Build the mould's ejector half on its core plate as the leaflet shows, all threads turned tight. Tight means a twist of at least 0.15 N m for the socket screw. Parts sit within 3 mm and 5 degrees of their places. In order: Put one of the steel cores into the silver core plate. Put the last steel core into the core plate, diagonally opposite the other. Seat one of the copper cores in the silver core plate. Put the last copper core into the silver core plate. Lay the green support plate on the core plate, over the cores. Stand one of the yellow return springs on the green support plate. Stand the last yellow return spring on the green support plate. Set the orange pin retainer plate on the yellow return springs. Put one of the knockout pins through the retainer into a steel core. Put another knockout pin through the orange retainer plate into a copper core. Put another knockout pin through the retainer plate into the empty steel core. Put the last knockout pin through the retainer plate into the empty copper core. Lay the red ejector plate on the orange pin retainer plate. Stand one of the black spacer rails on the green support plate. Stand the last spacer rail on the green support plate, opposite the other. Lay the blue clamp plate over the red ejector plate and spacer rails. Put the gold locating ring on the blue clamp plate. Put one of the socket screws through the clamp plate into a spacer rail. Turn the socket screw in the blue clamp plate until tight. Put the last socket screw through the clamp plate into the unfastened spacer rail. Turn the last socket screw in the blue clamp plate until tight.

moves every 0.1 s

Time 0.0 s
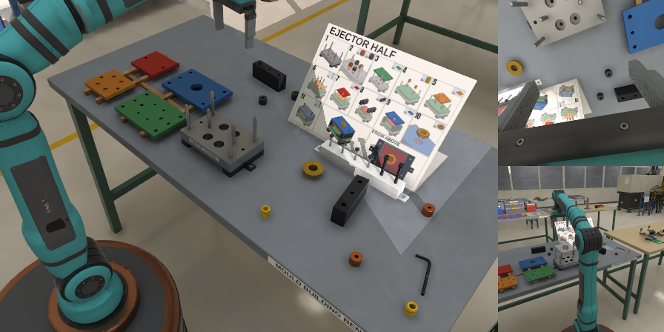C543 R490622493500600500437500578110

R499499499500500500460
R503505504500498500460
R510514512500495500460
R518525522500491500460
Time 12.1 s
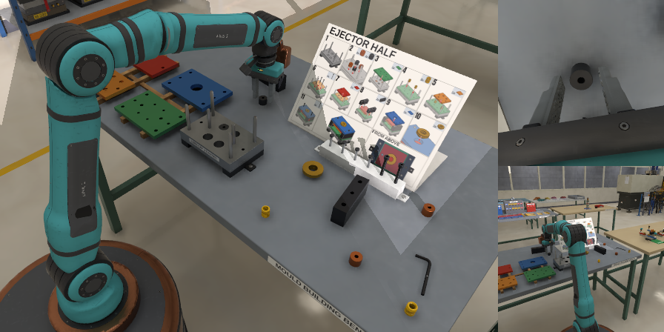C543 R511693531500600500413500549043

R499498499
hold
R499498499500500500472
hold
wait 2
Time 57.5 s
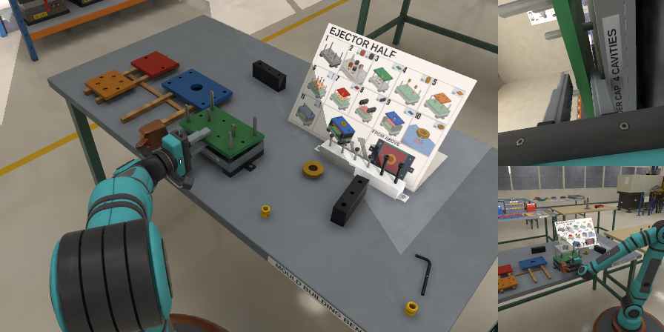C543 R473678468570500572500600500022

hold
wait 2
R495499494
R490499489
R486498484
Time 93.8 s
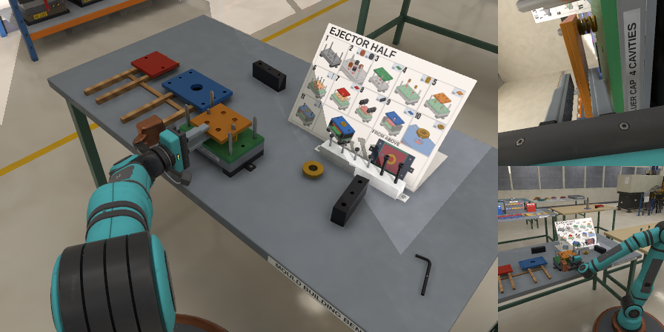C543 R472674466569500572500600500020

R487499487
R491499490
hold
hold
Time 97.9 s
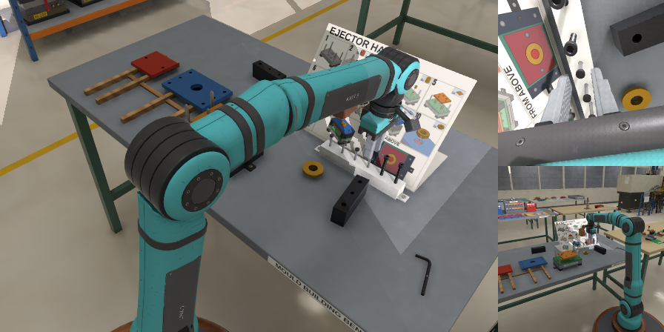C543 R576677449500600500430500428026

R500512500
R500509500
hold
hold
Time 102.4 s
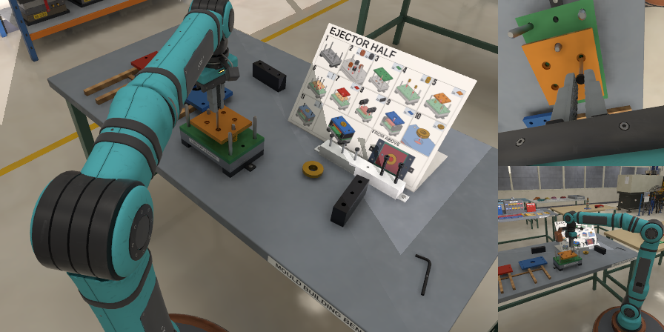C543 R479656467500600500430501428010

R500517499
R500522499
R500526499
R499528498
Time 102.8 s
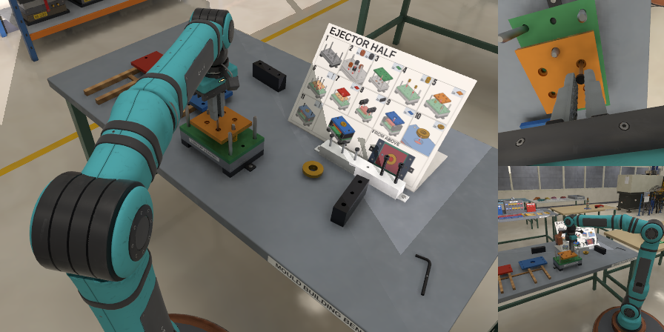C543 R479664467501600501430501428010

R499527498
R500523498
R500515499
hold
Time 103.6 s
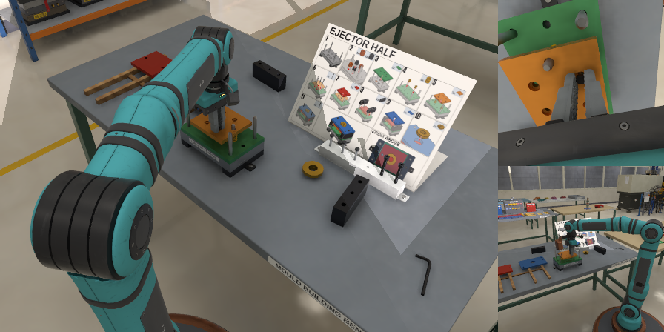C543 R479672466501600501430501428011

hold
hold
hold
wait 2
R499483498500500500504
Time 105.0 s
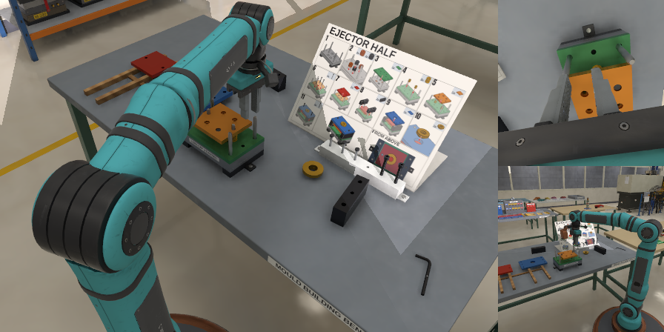C543 R503659464500600501430501428026

R571518490
R572518490
R572519490
R572519490
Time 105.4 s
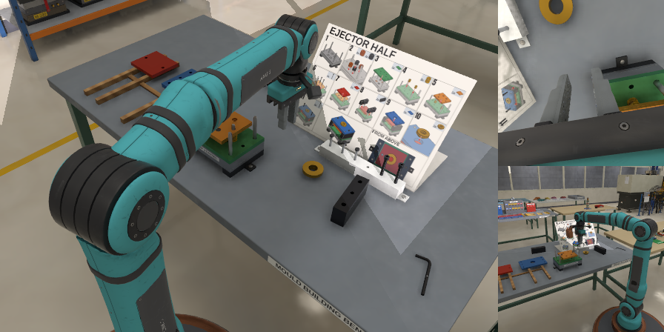C543 R526665461500600501430501428026

R572519490
R572518489
R571518490
R569518490499500500500
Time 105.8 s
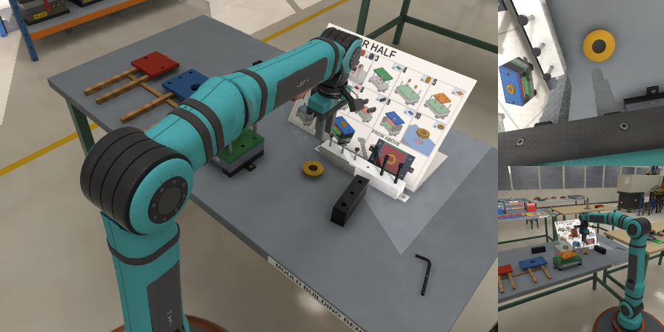C543 R549671458500600501430500428026

R566518491
R556515492
R544511493
R526506495
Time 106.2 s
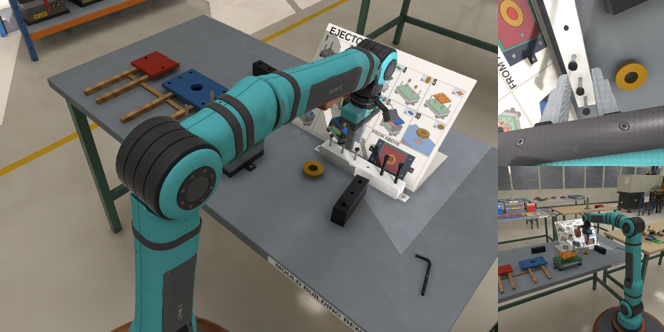C543 R567676456499600500430499428026

R513502497
hold
hold
hold
R500506500
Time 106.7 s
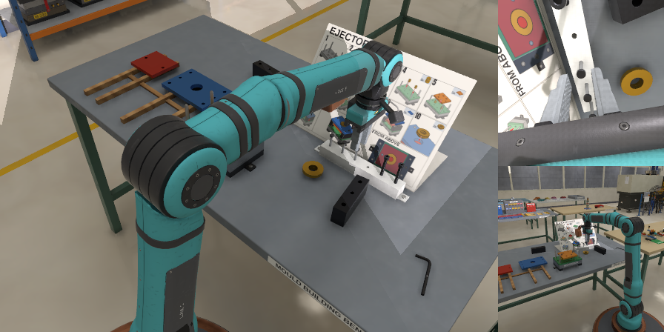C543 R569677456500600500430500428026

R500512500
R500512500
R500507499
hold
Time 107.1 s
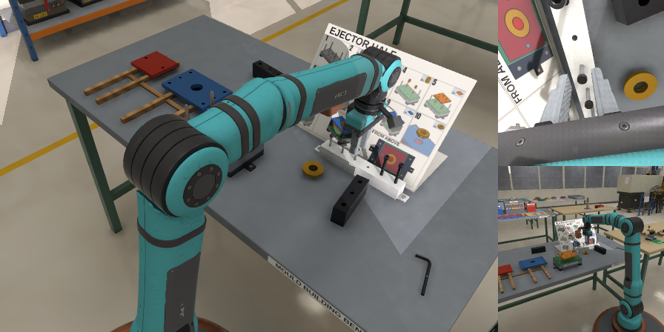C543 R570681456500600500430500428026

hold
hold
R499499499500500500474
hold
hold
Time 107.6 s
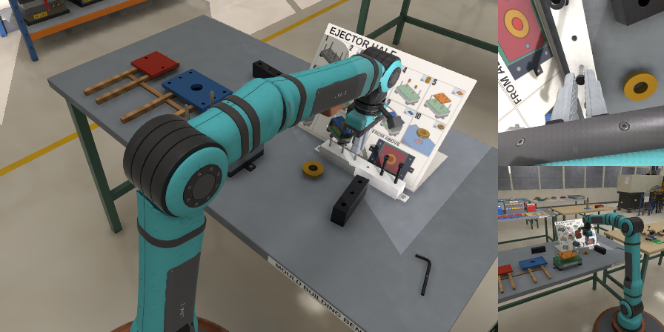C543 R570681456500600500430500428010

hold
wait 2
R500492499
R500480499
R500467499
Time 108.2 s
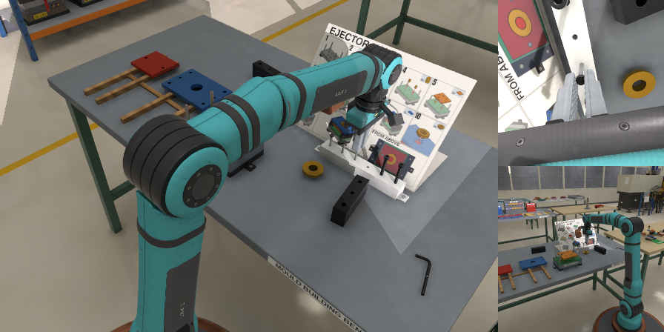C543 R570679456500600500430500428010

R499458499
R496452500
R490446501
R476449505
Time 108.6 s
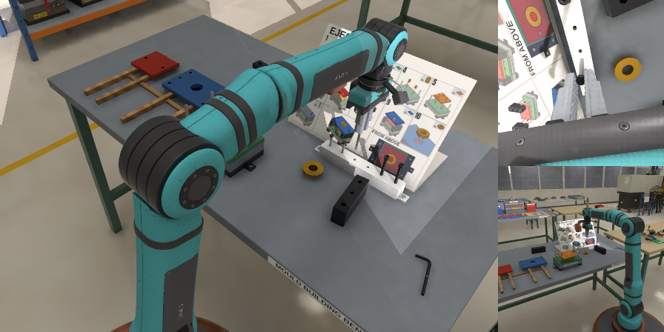C543 R568662457500600500430500428010

R457460510
R441473515
R433481517
R430484517
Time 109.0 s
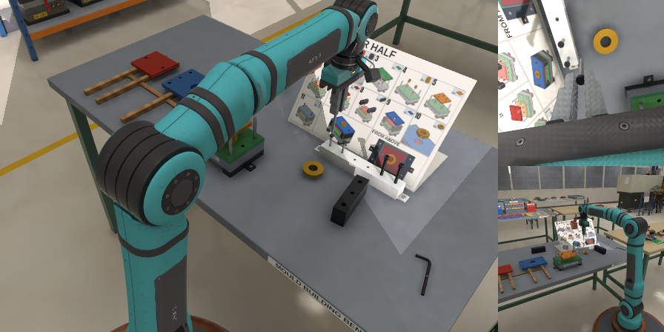C543 R550653461500600499430500428010

R430485517
R429485518
R429485518
R429485518
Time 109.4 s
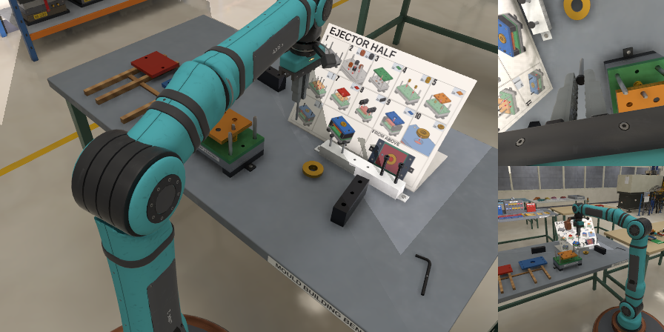C543 R527648467500600499430500428010

R429485517
R429486517
R429486517
R434497516
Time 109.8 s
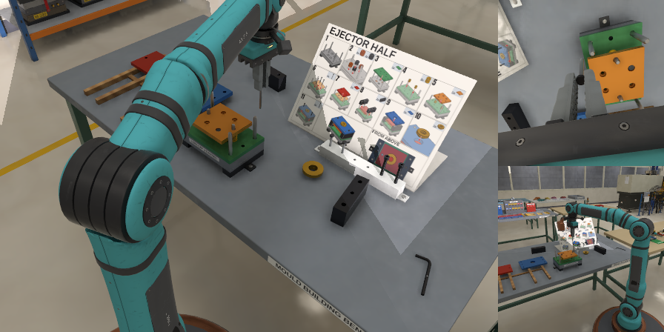C543 R504644473501600499430500428010

R442515514
R456529511
R473535506
R487529502
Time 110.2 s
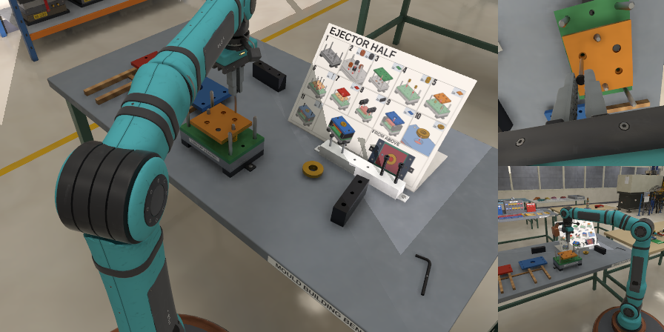C543 R490653477500600499430500428010

hold
R499506499501500500500
hold
hold
hold
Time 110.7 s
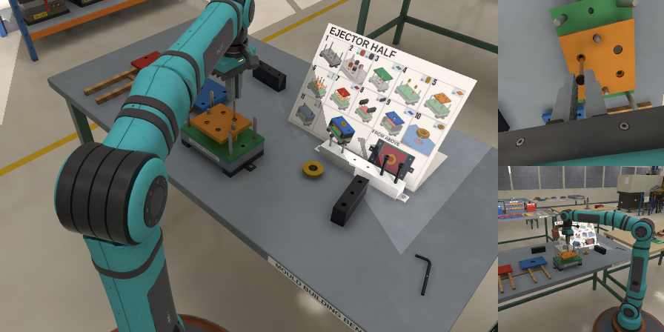C543 R490656477500600500430500428010

R500500498501500499500
R499502498502500498500
R499506498
R499510498
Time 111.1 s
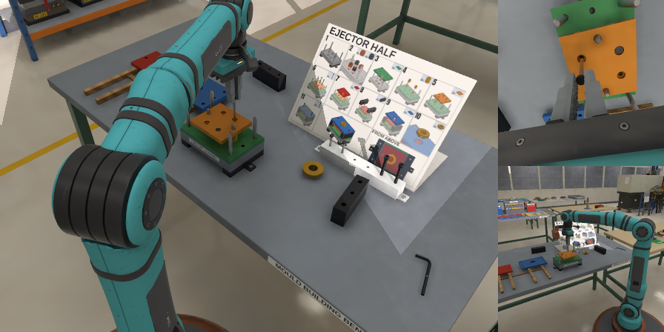C543 R490657477502600502430502428010

R500517499
R500523499
R500527499
R500528499
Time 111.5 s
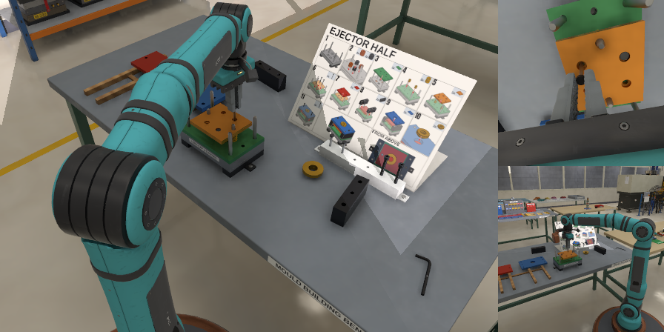C543 R490665477502600502430502428010

R500526498
R500523498
R499515498
R499507499
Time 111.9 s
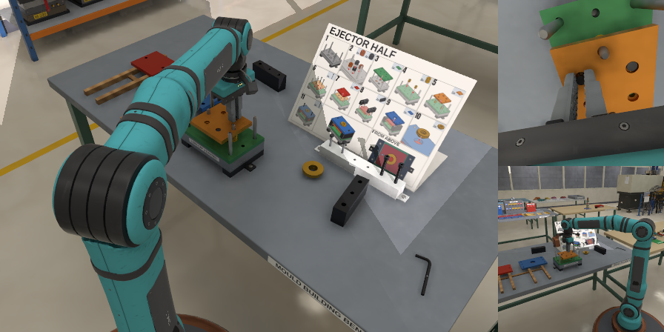C543 R490672477502600502430502428010

hold
hold
R500499499500500500512
hold
hold
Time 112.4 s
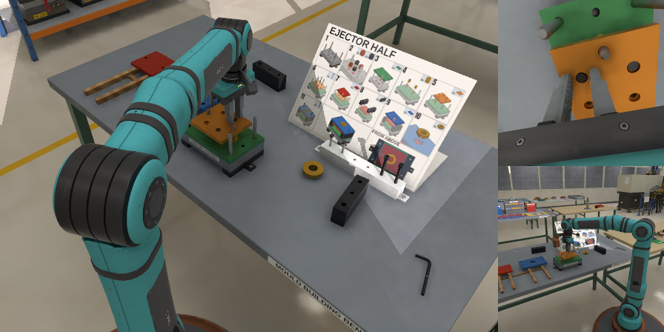C543 R490672477502600502430502428022

hold
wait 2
R500484498501500500504
R501468498
R507452497500500500500
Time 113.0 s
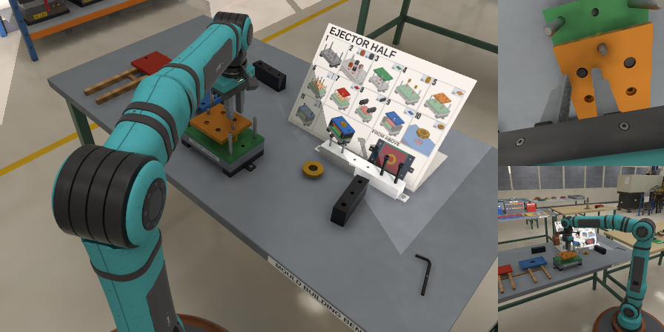C543 R490667477501600502430503428026

R517449497
R536468495
R552492493
R564512491
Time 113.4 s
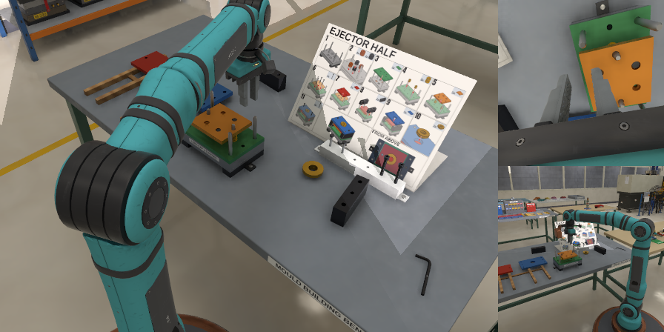C543 R502658476501600502430502428026

R568520491499500500500
R569523491
R569525491
R569525491500500500500
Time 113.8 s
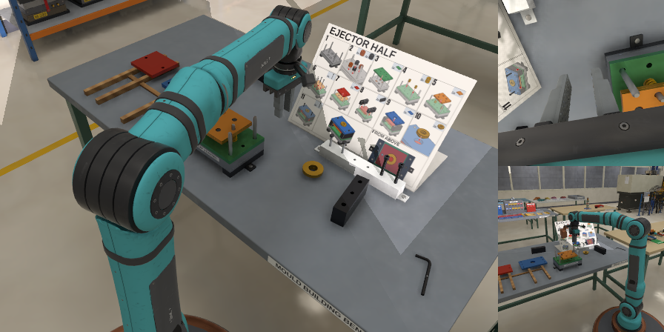C543 R524666473501600501430501428026

R569525491
R568524491500500500500
R565523491
R554519492499500500500
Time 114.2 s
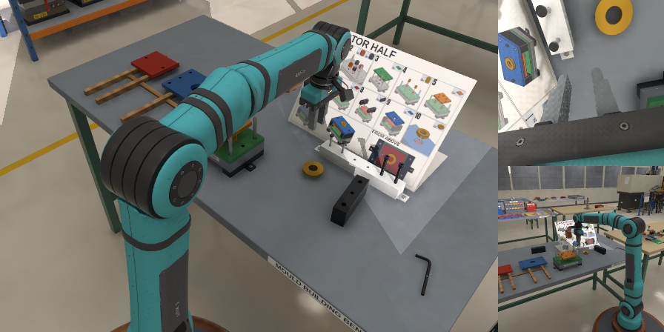C543 R546674471500600501430500428026

R542515493
R525508496
R513504497
hold
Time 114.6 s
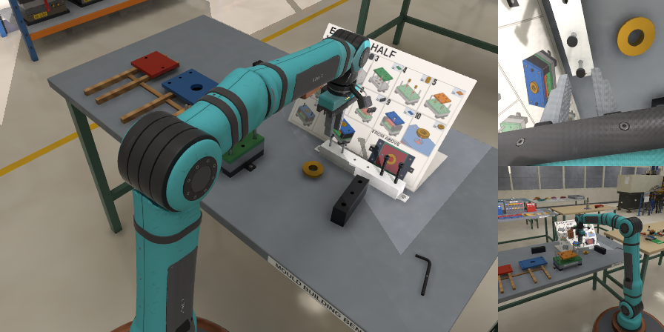C543 R555677470500600500430500428026

hold
hold
R500505499
R500511499
R499511499
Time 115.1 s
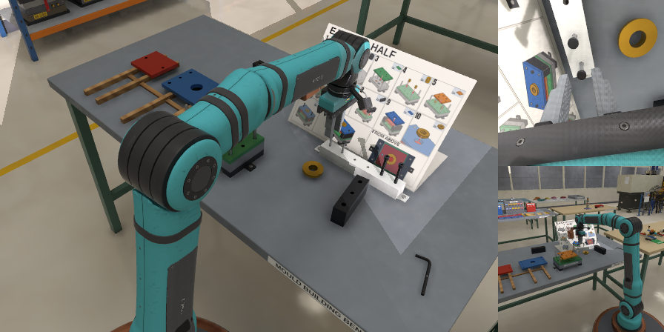C543 R555678470500600500430500428026

hold
hold
R500499499
hold
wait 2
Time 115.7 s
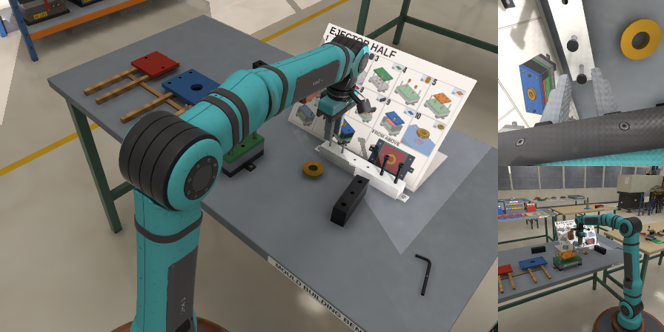C543 R555680470500600500430500428026

R499499498500500500474
hold
hold
R500499499
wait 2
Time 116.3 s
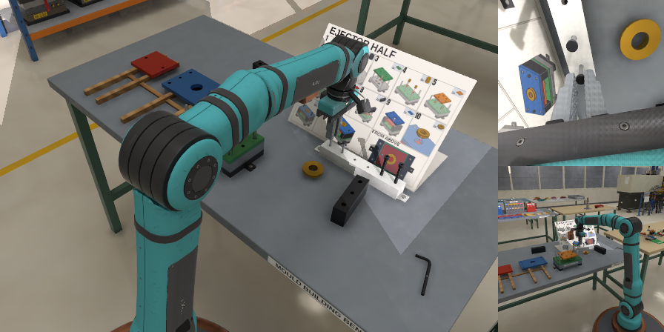C543 R555681470500600500430500428010

R500497499
R500487499
R500475499
R499465499
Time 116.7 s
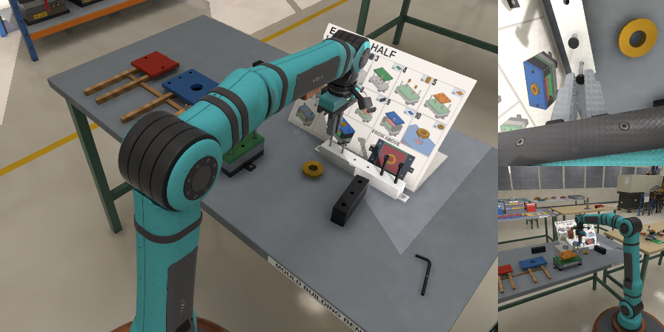C543 R555676470500600500430500428010

R496460499
R483461502
R467465505
R451472508
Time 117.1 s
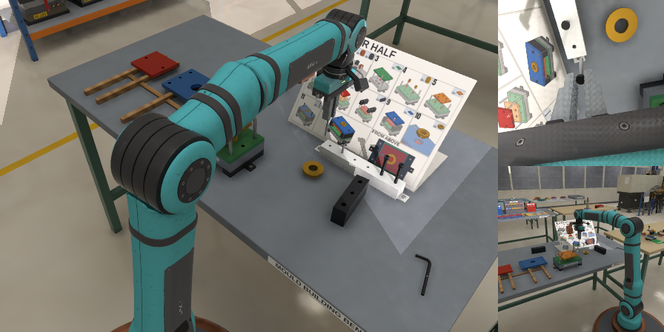C543 R549664471500600500430500428010

R441478511
R436482512
R434483512
R433484512
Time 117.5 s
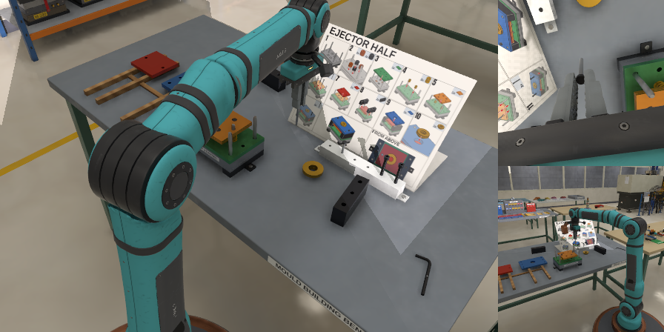C543 R529659475501600499430500428010

R433484512
R433484512
R433484512
R433484512
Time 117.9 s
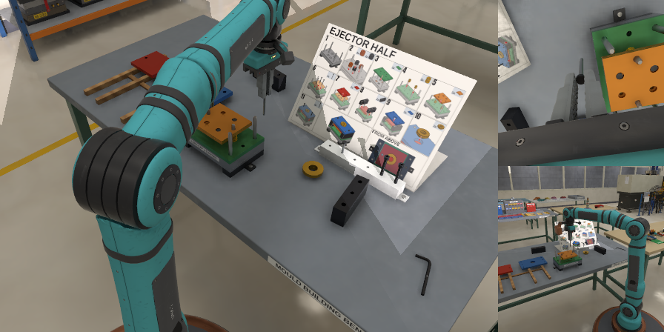C543 R507654480501600499430500428010

R434485512
R436490512
R441497511
R457508508
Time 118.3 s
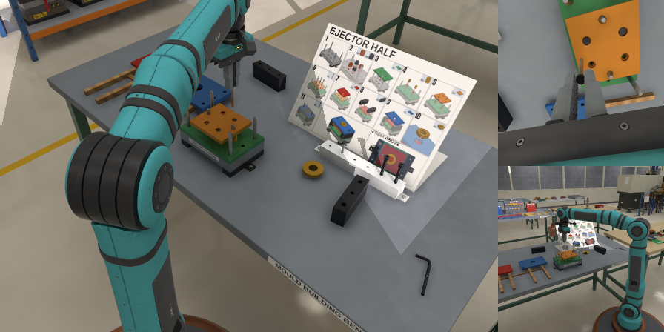C543 R486651484501600500430500428010

R474516504
R489515501
hold
hold
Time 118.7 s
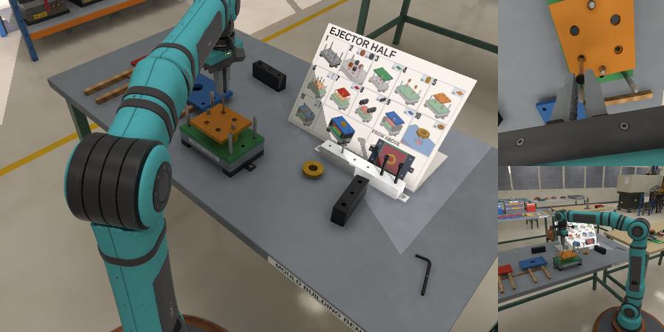C543 R482656485500600500430500428010

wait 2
R499500499501500499500
R498502499
R498506498502500499500
R499510498
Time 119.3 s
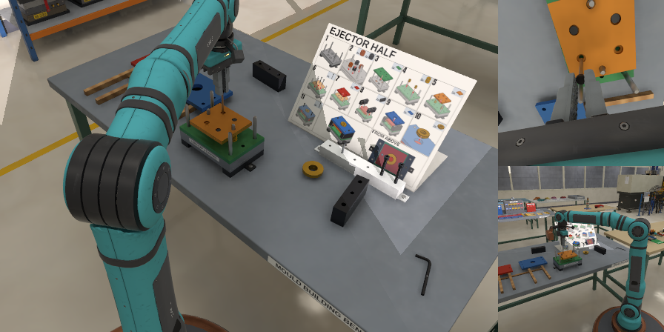C543 R482657485501600501430501428010

R500516498
R500522499
R500527499
R499528499
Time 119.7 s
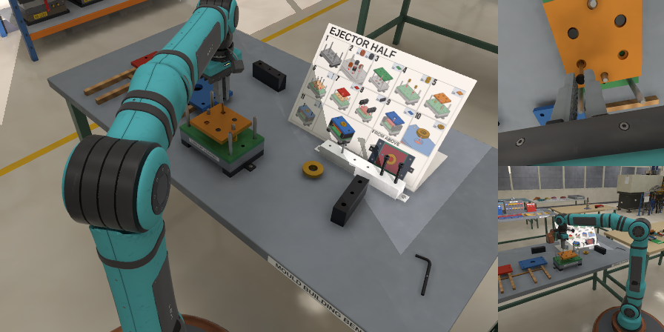C543 R482664485501600501430502428010

R499526498
R499522498
R500515498
hold
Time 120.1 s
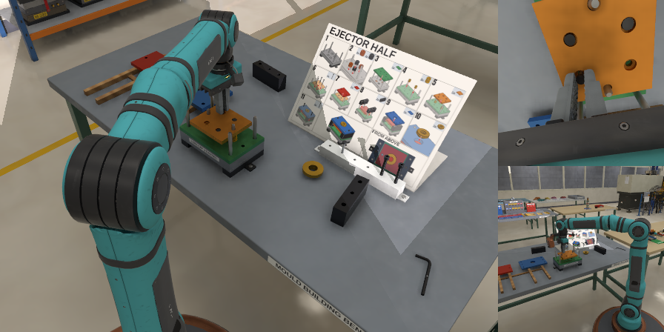C543 R482672485501600501430502428010

hold
hold
hold
R500499499500500500512
hold
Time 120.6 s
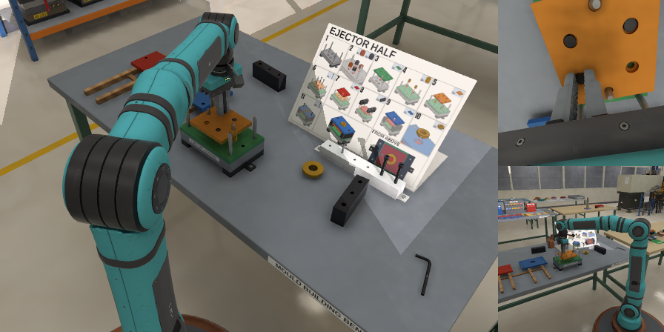C543 R482672485501600501430502428010

hold
hold
hold
hold
R499485499500500500504
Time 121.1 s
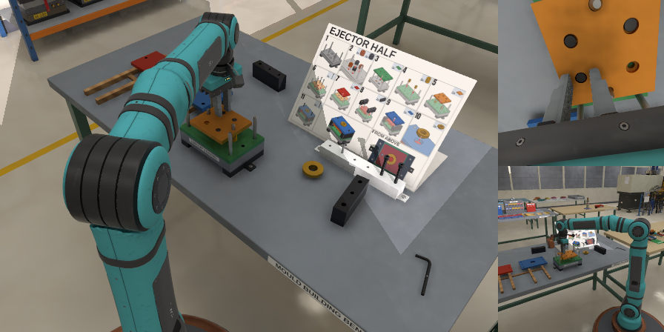C543 R482672485501600501430501428022

R500470498
R504453497
R512447495
R529461491
